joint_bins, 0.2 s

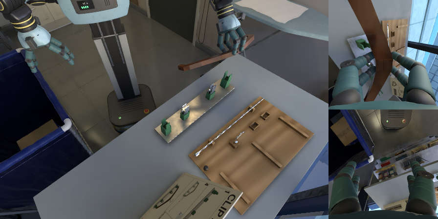R joints 121 49 -105 109 -69 92 147, 435 -182 274, 0 0 -100, 0 100 0, 112, tips 19 -66 131, 19 66 131, -19 66 131, -19 -66 131. L joints 93 93 -90 105 -108 59 32, 523 509 218, 60 15 -79, 76 20 62, 29, tips 19 22 130, 19 -23 130, -19 -23 130, -19 23 130. Torso joints 752. Base. Camera 1029 89 682, -55 12 -83, 27 96 -4

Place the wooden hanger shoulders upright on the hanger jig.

128 128 128 128 128 128 128 255 128 128 128 128 128 128 128 128 128 128 128 128 124 139 126 133 146 92 89 33 128 128 128 128 128 128 128 128 128 128 128 128 128 128 128 128
